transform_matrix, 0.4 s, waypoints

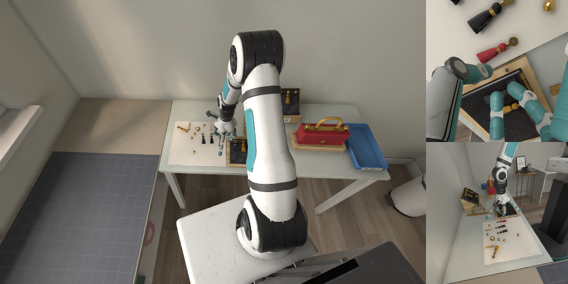R 556 -101 76, 0 -1 -100, -26 -96 1, 28, tips 0 -22 146, 112 -36 130, 13 18 146, -13 18 146, -112 -37 130. Camera 10 162 924, 52 -19 -83, -34 -94 0
matrix: 0.965 -0.263 -0.003 0.556 -0.263 -0.965 -0.006 -0.101 -0.001 0.007 -1.000 0.076; gripper: 0.028; thumb: 0.000 -0.022 0.146; index: 0.112 -0.036 0.130; middle: 0.013 0.018 0.146; ring: -0.013 0.018 0.146; little: -0.112 -0.037 0.130

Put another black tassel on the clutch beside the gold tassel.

matrix: 0.977 -0.214 0.001 0.601 -0.214 -0.977 -0.002 -0.046 0.001 0.002 -1.000 0.064; index: 0.113 -0.036 0.130
